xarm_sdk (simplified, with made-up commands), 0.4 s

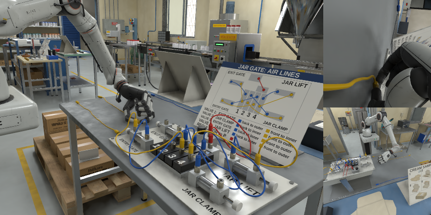R 593 -14 7, -54 -63 -57, 76 -65 0, 0, tips 24 51 155, 25 82 157, 9 61 105, -14 57 94, -31 56 84. Base. Camera -2 -849 390, 63 72 -29, 76 -65 2
arm.set_servo_cartesian([593.3, -14.3, 7.1, 179.9, 55.4, 49.3])
arm.set_gripper_position(0)
arm.move_thumb(23.9, 50.9, 154.9)
arm.move_index(25.5, 81.8, 157.3)
arm.move_middle(8.5, 61.4, 104.6)
arm.move_ring(-13.9, 57.1, 93.5)
arm.move_little(-30.7, 55.6, 84.3)
base.move(0.0, 0.0, 0.0)

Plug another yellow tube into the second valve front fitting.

arm.set_servo_cartesian([591.5, -14.2, 8.0, 180.2, 55.4, 49.5])
arm.set_gripper_position(2)
arm.move_thumb(27.9, 72.8, 142.7)
arm.move_index(30.6, 59.3, 143.2)
arm.move_middle(8.6, 61.3, 98.5)
arm.move_ring(-13.9, 57.1, 88.3)
arm.move_little(-29.7, 56.6, 80.3)
